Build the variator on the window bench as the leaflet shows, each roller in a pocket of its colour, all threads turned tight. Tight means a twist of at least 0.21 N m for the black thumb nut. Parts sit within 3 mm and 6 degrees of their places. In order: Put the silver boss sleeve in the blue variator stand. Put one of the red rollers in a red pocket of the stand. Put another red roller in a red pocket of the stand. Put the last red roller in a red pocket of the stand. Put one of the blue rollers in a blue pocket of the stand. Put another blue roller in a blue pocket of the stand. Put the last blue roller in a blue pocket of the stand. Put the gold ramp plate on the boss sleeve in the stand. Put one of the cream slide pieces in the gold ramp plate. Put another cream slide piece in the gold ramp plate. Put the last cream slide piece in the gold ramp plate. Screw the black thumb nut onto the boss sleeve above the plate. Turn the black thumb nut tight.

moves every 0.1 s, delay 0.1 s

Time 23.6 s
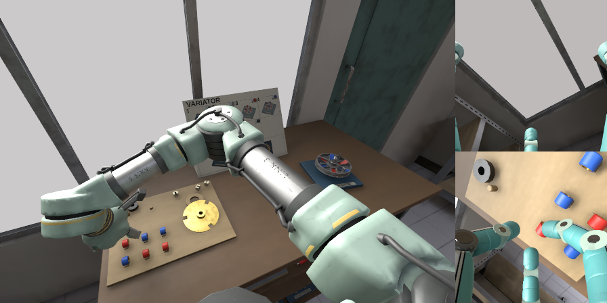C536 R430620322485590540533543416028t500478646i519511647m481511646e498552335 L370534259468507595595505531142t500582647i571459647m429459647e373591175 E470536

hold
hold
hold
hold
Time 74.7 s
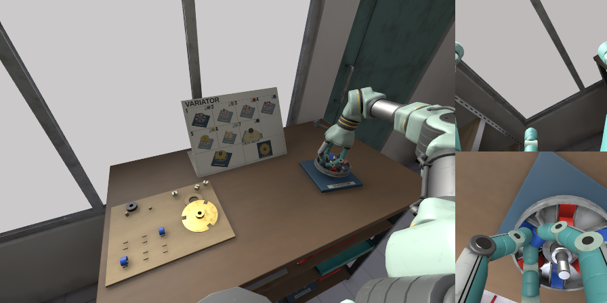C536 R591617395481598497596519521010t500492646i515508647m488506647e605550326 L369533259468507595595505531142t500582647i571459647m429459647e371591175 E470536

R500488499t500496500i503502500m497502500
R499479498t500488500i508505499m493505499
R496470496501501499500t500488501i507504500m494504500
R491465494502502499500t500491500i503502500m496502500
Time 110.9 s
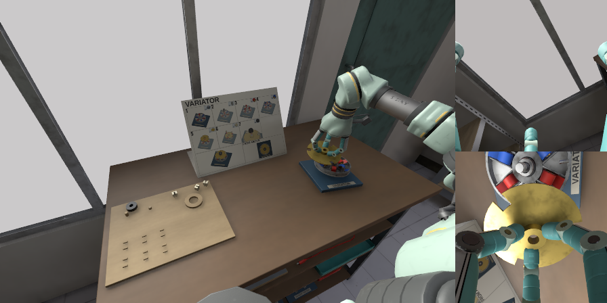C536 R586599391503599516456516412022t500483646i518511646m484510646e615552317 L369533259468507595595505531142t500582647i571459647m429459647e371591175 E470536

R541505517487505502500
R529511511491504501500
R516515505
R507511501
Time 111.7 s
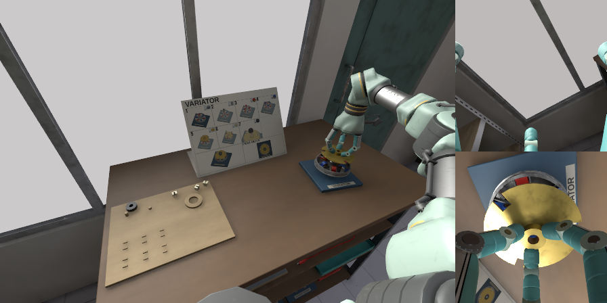C536 R601605397500600500450500413022t500483646i518511646m484510646e605550326 L369533259468507595595505531142t500582647i571459647m429459647e371591175 E470536

hold
Rm516494492
R498497498
hold
R498496498
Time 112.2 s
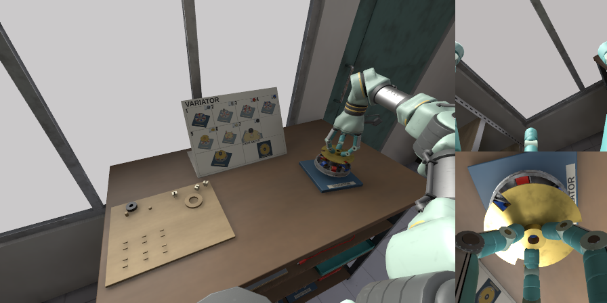C536 R600605397500600500450500413022t500483646i518511646m484510646e605550326 L369533259468507595595505531142t500582647i571459647m429459647e371591175 E470536

hold
R499497499
hold
hold
R500502500499500500500i482492491
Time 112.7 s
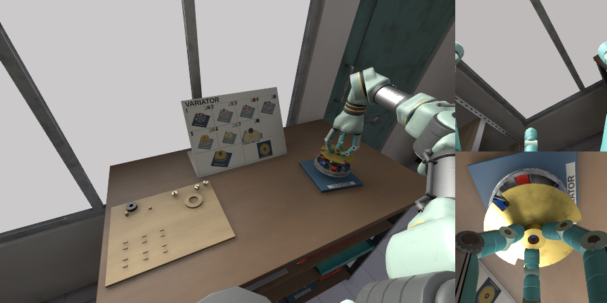C536 R600605397500600500450500413022t500483646i518511646m484510646e605549326 L369533259468507595595505531142t500582647i571459647m429459647e371591175 E470536

R500506501499501499500
R500512501
R500515500
R500516499500500500500
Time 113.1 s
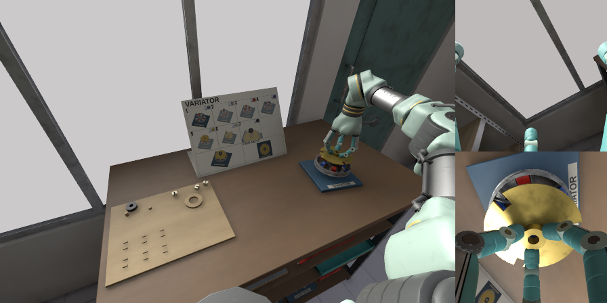C536 R600608397501600499450500414022t500483646i518512646m484510646e604550327 L369533259468507595595505531142t500582647i571459647m429459647e371591175 E470536

R500515498
R500509498
hold
hold
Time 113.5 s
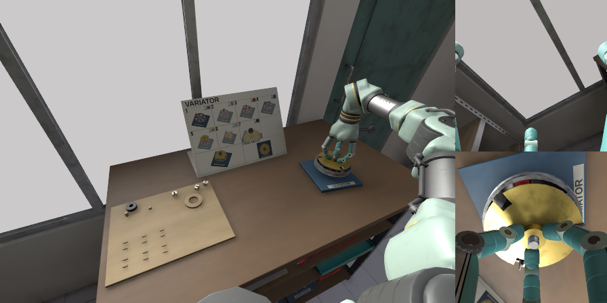C536 R600614397501600499450500414022t500483646i517512646m484510646e604552327 L369533259468507595595505531142t500582647i571459647m429459647e371591175 E470536

R499497498
hold
R499497498500499500500
R499497498500496500500
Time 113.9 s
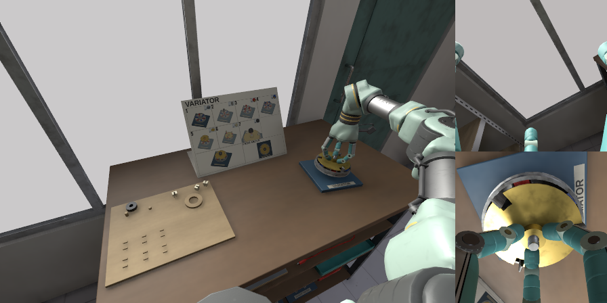C536 R600614397501600499450500414022t500483646i517512646m484510646e604553327 L369533259468507595595505531142t500582647i571459647m429459647e371591175 E470536

R499497498500494500500
R499497499500495500500
R499497499500497500500
hold
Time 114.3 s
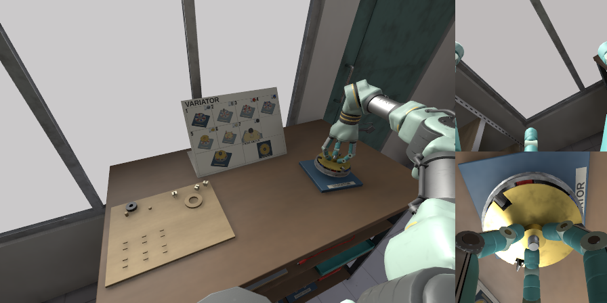C536 R600614397501600499455499411022t500483646i517512646m484510646e604552327 L369533259468507595595505531142t500582647i571459647m429459647e371591175 E470536

hold
Rt500508496i487493493m513496494
Rt500503499i495497498m504499498
R499497498t500499500i501500500m499500500
R500495498t500498500i501501500m498501500
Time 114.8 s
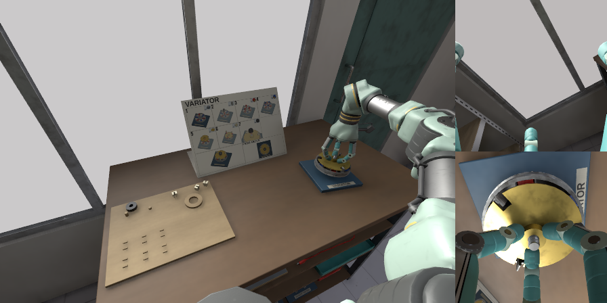C536 R600614397501600499455499411023t500483646i518512646m484511646e604552328 L369533259468507595595505531142t500582647i571459647m429459647e371591175 E470536

R500487498t500498500i501501500
R498478498501501500500
R489472496504504500500t500498500
R478471493507507499500t500497500i499499500
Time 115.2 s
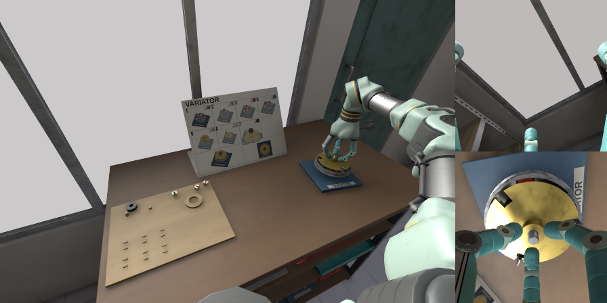C536 R600610397501600499455500411027t500481646i520513647m482512646e604551327 L369533259468507595595505531142t500582647i571459647m429459647e371591175 E470536

R465477491511511499500m499500500
R456484489513514499500i500499500
R450491488515516501500i500499500
R447495487515517502500
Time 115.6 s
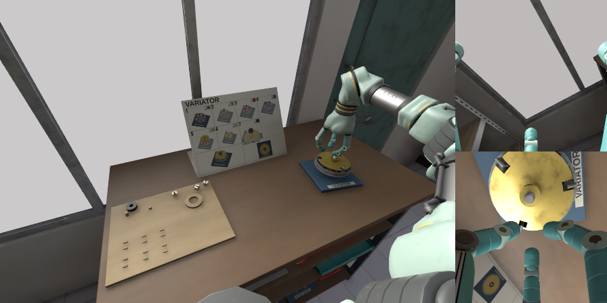C536 R589602395503599511445511417029t500478646i519512647m481512646e609551322 L369533259468507595595505531142t500582647i571459647m429459647e371591175 E470536

R446498487515518504500
R445500487513518505500
R446501487511517507500
R446501488508517508500
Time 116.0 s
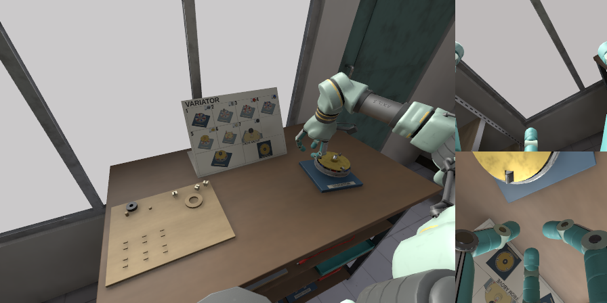C536 R570601392504596528428523434029t500478646i519512647m481512646e612552320 L369533259468507595595505531142t500582647i571459647m429459647e371591175 E470536

R446502488506516509500
R446502488505517510500e479496519
R446502488503516510500
R447502489502516511500
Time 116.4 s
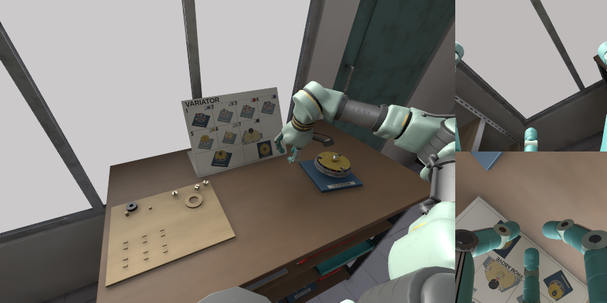C536 R553602388502593536416521450029t500478646i519512647m481512646e607552325 L369533259468507595595505531142t500582647i571459647m429459647e371591175 E470536

R447503489500516511500
R448504489499516511500
R447504489497516511500
R447505489495516510500
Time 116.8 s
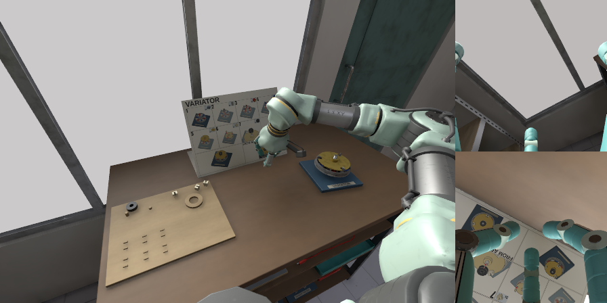C536 R534604385497593538406510468029t500478646i519512647m481512646e597552333 L369533259468507595595505531142t500582647i571459647m429459647e371591175 E470536

R447505489494516509500e459502523
R447506489492516507500e453500523
R447506490491517506500
R448507490489517504500
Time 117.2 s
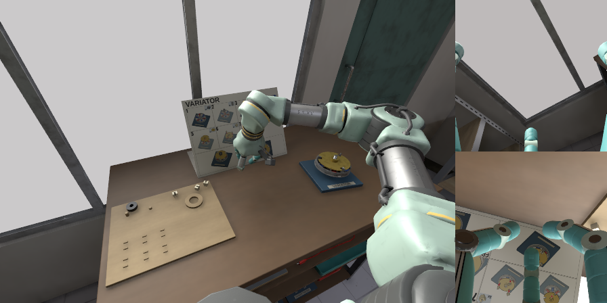C536 R512606380493595532401496490029t500478646i519512647m481512646e583553341 L369533259468507595595505531142t500582647i571459647m429459647e372591175 E470536

R448507490487517503500
R449508490486516501500
R452510491486516500500
R456513492487515499500
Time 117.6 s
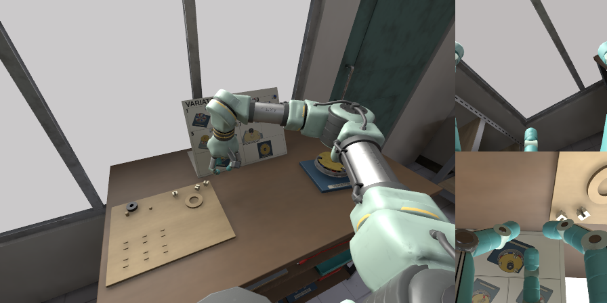C536 R493609376495598518401493513029t500478646i519512647m481512646e564554347 L369533259468507595595505531142t500582647i571459647m429459647e372591175 E470536

R462518493488513499500
R468521494490510499500
R479524495494507499500
R488521497497504499500
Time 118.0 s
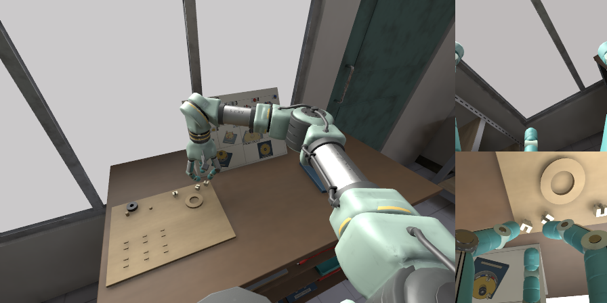C536 R479615374499600504404498529029t500478646i519512647m481512646e546558349 L369533259468507595595505531142t500582647i571459647m429459647e372591175 E470536

R496514499
R500506500
hold
hold
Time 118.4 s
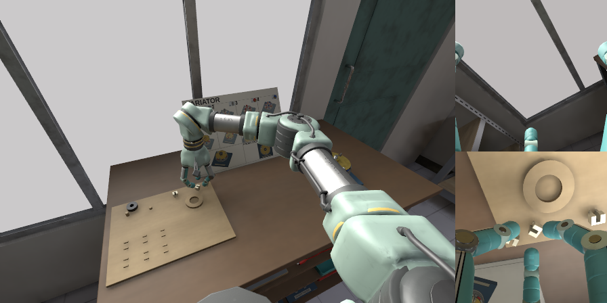C536 R475622372501600500406501534029t500478646i519512647m481512646e541562349 L369533259468507595595505531142t500582647i571459647m429459647e372591175 E470536

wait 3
R502499500
R503499500
hold
hold
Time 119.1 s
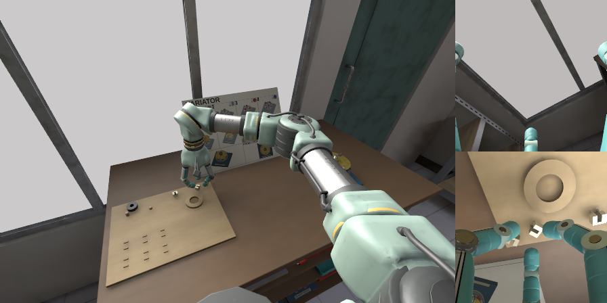C536 R475622373500600500406500534029t500478646i519512647m481512646e541562349 L369533259468507595595505531142t500582647i571459647m429459647e372591175 E470536

hold
R501506500
R501513501500501501500
R501518502
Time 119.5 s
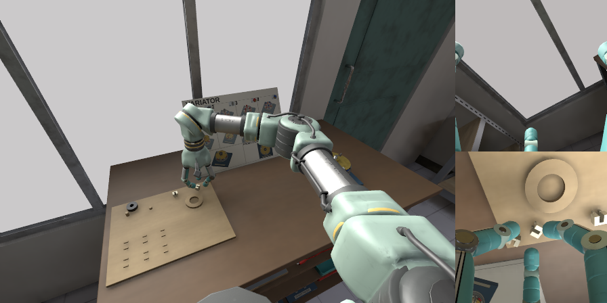C536 R475623373500600500406500534029t500478646i519512647m481512646e541562349 L369533259468507595595505531142t500582647i571459647m429459647e372591175 E470536

R501516502
R501510501
R501504499
hold
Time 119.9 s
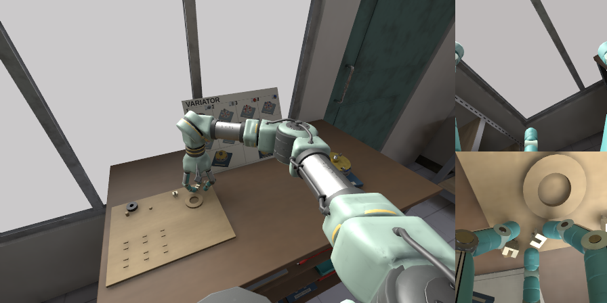C536 R475629374500600500406500534029t500478646i519512647m481512646e541566348 L369533259468507595595505531142t500582647i571459647m429459647e372591175 E470536

hold
hold
Rt500503501i498498501m502498501
Ri496498499m503498500
Rt500504501i496497499m503498500
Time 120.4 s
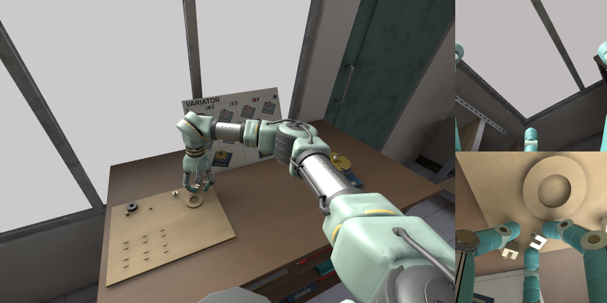C536 R475629373500600500406500534027t500479647i519511647m481511647e541566348 L369533259468507595595505531142t500582647i571459647m429459647e372591175 E470536

Rt500505499i495497498m504497498
Rt500504499m504497499
Ri496498499m504498499
Ri496498499m504499499
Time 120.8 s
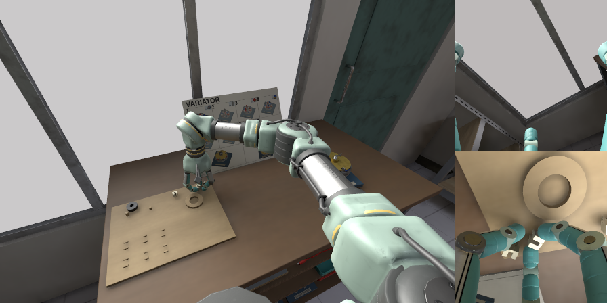C536 R475629373500600500406500534018t500484647i515508646m484508646e541566348 L369533259468507595595505531142t500582647i571459647m429459647e372591175 E470536

hold
Ri496499499
Ri496500499
hold
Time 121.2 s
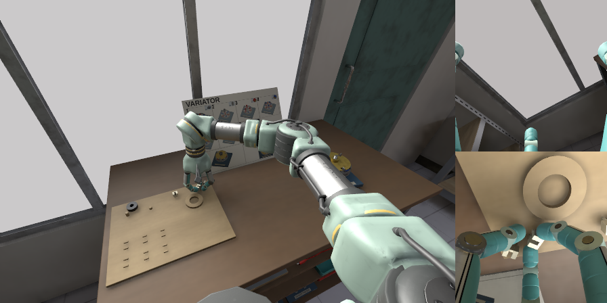C536 R475629373500600500406500534017t500484647i515507646m485508646e541566348 L369533259468507595595505531142t500582647i571459647m429459647e372591175 E470536

hold
R501488500
R503475500
R510460500502502501500
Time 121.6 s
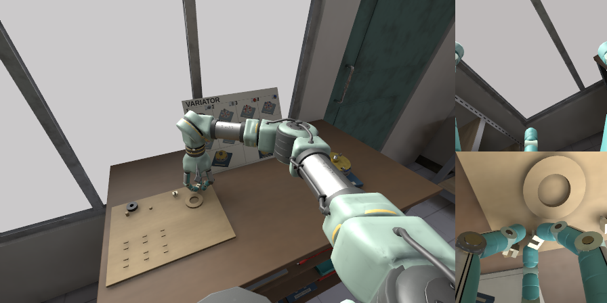C536 R475627373500600500406500534017t500484646i514507646m485508646e541566348 L369533259468507595595505531142t500582647i571459647m429459647e372591175 E470536

R520454500505504501500
R536456501510508503500
R551463501514511504500
R563473502516514506500
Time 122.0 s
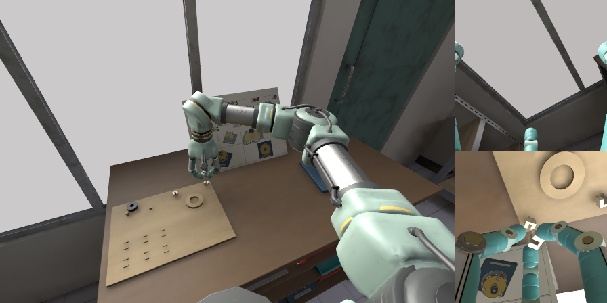C536 R483612374498600508409495540017t500484646i514507646m485508646e549557349 L369534258468507595595505531142t500582647i571459647m429459647e372591175 E470536

R569480502517515507500
R572486503515515507500
R573489503513515506500e569511473 Le500500499
R572490503509516504500e561514471
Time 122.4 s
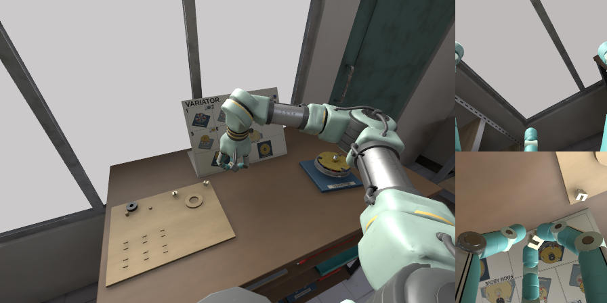C536 R507605376493595529418477553017t500484646i514507646m485508646e576556344 L369533259468507595595505531142t500582647i571459647m429459647e372591175 E470536

R572491503507516502500e554514469
R572491504504516501500e549507468
R573491504502516501500
R573493504500517501500
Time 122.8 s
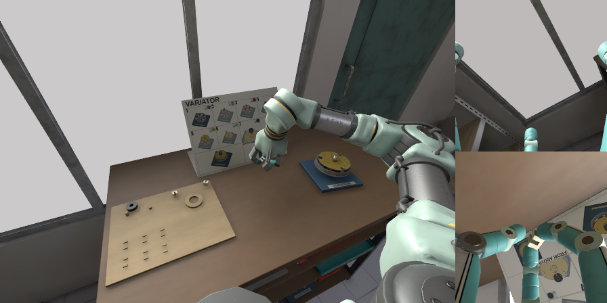C536 R530602378495593538429470564017t500484646i514507646m485508646e598560333 L369533259468507595595505531142t500582647i571459647m429459647e371590175 E470536

R572494504498516500500
R572494505496516501500
R572495505493516502500
R573496505490516503500
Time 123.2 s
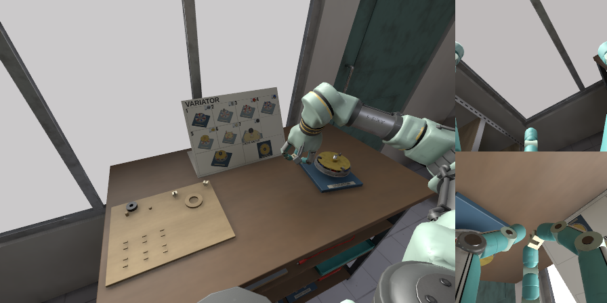C536 R559600380502594535446471579017t500484646i514507646m485508646e612558320 L369533259468507595595505531142t500582647i571459647m429459647e371591175 E470536

R573497505487516504500
R571498505485516505500
R568501505483515505500
R562508505483514504500
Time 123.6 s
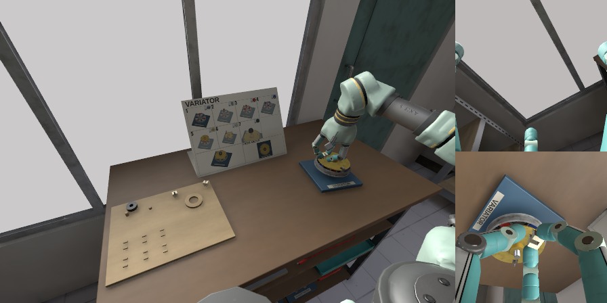C536 R582600382503598521463481591017t500484646i514507646m485508646e619556312 L369533259468507595595505531142t500582647i571459647m429459647e371591175 E470536

R553515504485512503500
R536520502489508502500
R520521501494504501500
R507514499
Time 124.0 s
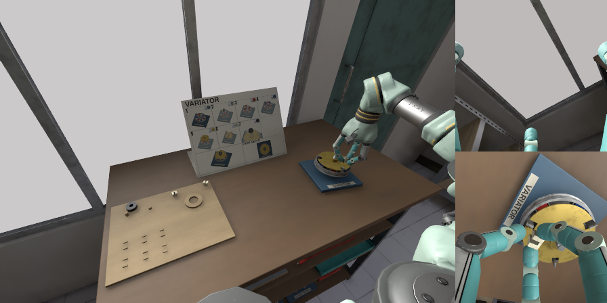C536 R602606383499600501478499598017t500484646i514508646m485508646e617556314 L369533259468507595595505531142t500582647i571459647m429459647e371591175 E470536

R502506499
hold
hold
hold
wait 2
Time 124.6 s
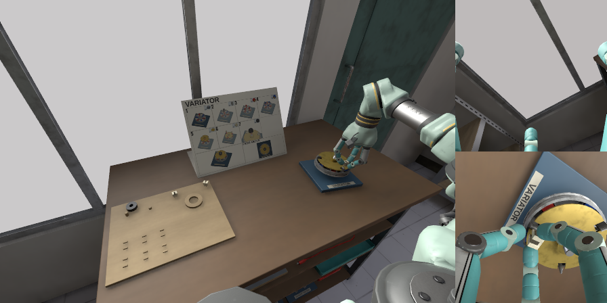C536 R604609383499600500479500598017t500484646i514508646m485508646e617557314 L369533259468507595595505531142t500582647i571459647m429459647e371591175 E470536

R498498498
hold
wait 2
R499502499500502499500
R500505500501503499500
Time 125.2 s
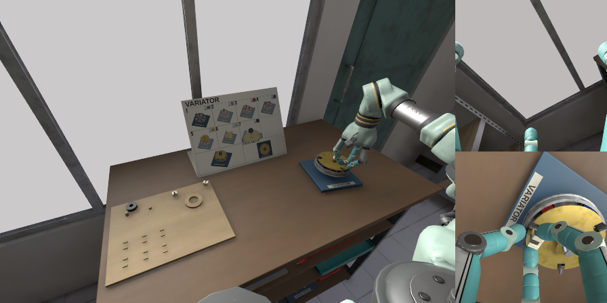C536 R603608383499600500479500598017t500484646i514508646m485508646e617557314 L369533259468507595595505531142t500582647i571459647m429459647e371591175 E470536

R500508500501503499500
R500508499
R500508498
R500508498
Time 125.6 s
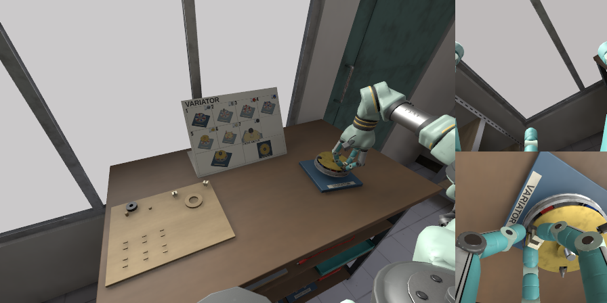C536 R603611383501600501482500598017t500484646i514508646m485508646e617557314 L369533259468507595595505531142t500582647i571459647m429459647e371591175 E470536

R500505499
hold
hold
hold
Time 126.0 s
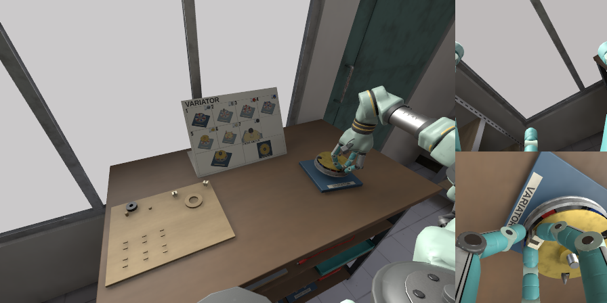C536 R603614383501600501482499598017t500484646i514508646m485508646e617558314 L369533259468507595595505531142t500582647i571459647m429459647e371591175 E470536

Ri497500499m503500499
R500497498i499500500m501500500
Rt500499500i501500500m499500500
R500495499t500497500i502501500m498501500
R500488499t500496500i503502500m497502500
R497479499500498500500t500495500i504503500m496503500
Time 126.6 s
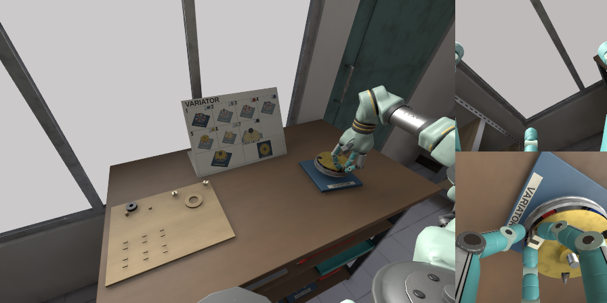C536 R603613383501600501482500598019t500483647i516508646m483508646e617558314 L369533259468507595595505531142t500582647i571459647m429459647e371591175 E470536

R486471498504491499500t500496500i503502500m498502500
R472470498508483498500t500497500i502502500
R459476497512475496500
R452485496513470494500
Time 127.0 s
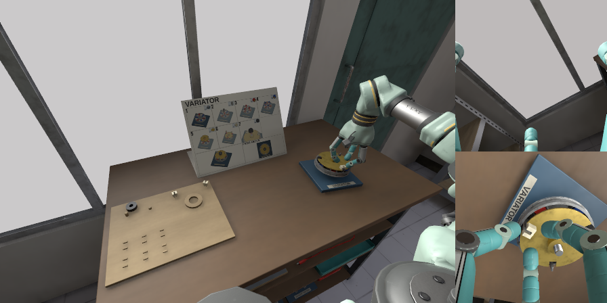C536 R599605383501600505472496596028t500478647i519510646m481511646e617556313 L369533259468507595595505531142t500582647i571459647m429459647e371591175 E470536

R449493496513468493500
R448497497512468492500
R448499497511468492500
R447500497509467491500
